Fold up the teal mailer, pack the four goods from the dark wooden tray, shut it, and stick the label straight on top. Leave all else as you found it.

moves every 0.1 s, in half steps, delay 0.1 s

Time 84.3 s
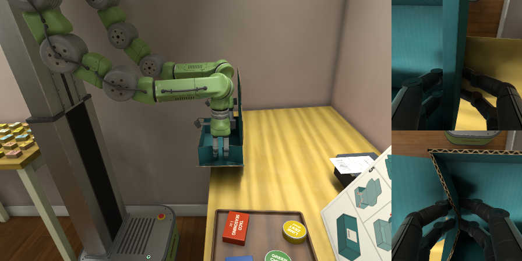C526 R506621443496600500506500600000t520494644i518509644m482506644r482491645e433545436 L519624498502598483508517598005t519513643i518492642m482491643r482511643e443551523

L498496499497500500500i500516492m500520490r500479490
L498494499t500485493i500517491m500521489r500478489
L498494499497500500500t500484492i500518491m500522488r500477488
Li500519490m500523487r500476488
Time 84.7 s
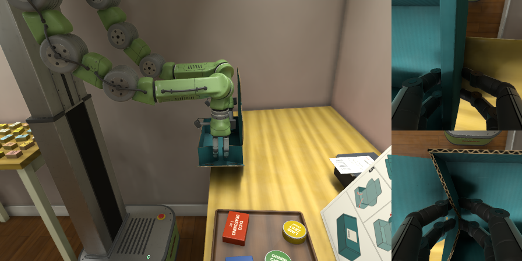C526 R506621442495600500507500600000t520494644i518509644m482506644r482492645e433545436 L519623498502598482508518598004t519512643i518492642m482491643r482510643e443551523

hold
hold
L498502499497500500500t500487494i500516492m500520489r500479490
L498510499t500491496i500511495m500515492r500484493
L498508499497498500500t500493497i500507497m500512494r500488495
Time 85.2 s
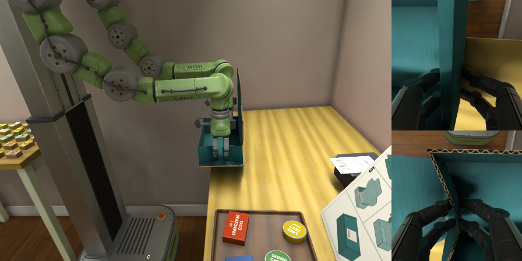C526 R506621443496600500506500600000t520494644i518509644m482506644r482492645e433545436 L519624498502598481508519598004t519512643i518491643m482491643r482510643e443551524

L497508500t500495498i500505498m500509496r500491497
Lt500497499i500503499m500508497r500493498
L498508499499500502500i500502499m500507497r500495498
Lt500498499m500506497r500496499
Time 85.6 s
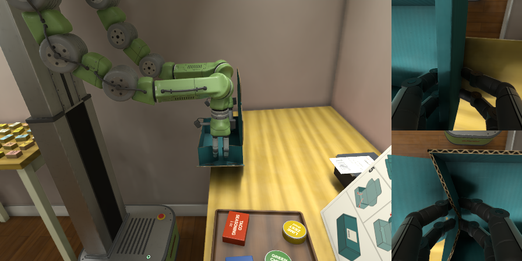C526 R506621443496600500506500600000t520494644i518509645m482506644r482492645e433545436 L519624498502598479508520598005t519512643i518490643m482489643r482510643e443551524

Rt500491501i500507500m500508501r500493500 Lt500499499i500501500m500505498r500497499
Rt500489499i500506499m500506499r500494499 Lt500499500r500497500
Rt500491497i500506499m500506499r500494499 Li500500501m500505499r500498500
Rt500491497i500506499m500507499r500494499
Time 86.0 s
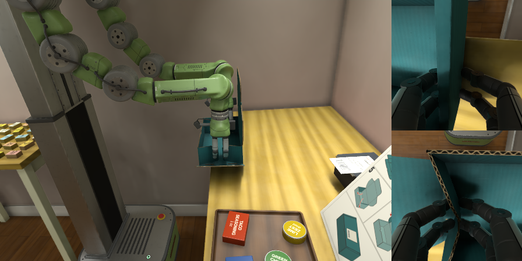C526 R505623443494600500506500600008t520488645i518512644m482510644r482488644e433546436 L519624498502598479508521597007t519512643i518490643m482489643r482511643e443551524

Rt500486500i500508500m500509501r500492500 Lm500504499
Rt500491503i500510501m500511502r500490501 Lt500499500
Rt500496503m500509502
Rt500502502
